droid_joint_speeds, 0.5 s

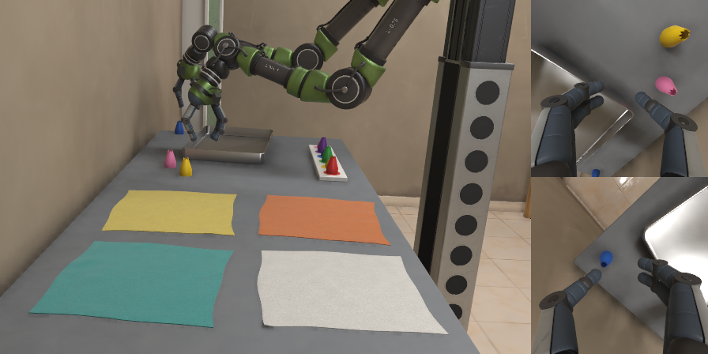R joints 7 34 70 -19 -69 -151, 717 -335 108, 0 1 -100, -82 58 1, 50, tips 0 -34 145, 12 33 146, -12 33 146. L joints -22 23 84 -29 -79 -134, 624 54 85, -1 0 -100, 90 43 -1, 43, tips 0 31 145, 12 -29 146, -12 -30 147. Torso joints 675. Base. Camera 490 1510 397, -3 -96 -28, -100 1 5

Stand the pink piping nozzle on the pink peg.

[0.00, 0.00, 0.01, 0.00, 0.00, 0.00, 0.60, 0.000, 0.000, 0.000, 0.000, 0.000, 0.000, 0.000, 0.000, 0.000, 0.17, 0.30, -0.56, 0.02, 0.29, 0.01, 0.65, 0.000, 0.000, 0.000, 0.000, 0.000, 0.000, 0.000, 0.000, 0.000, 0.000, 0.000, 0.000, 0.000]
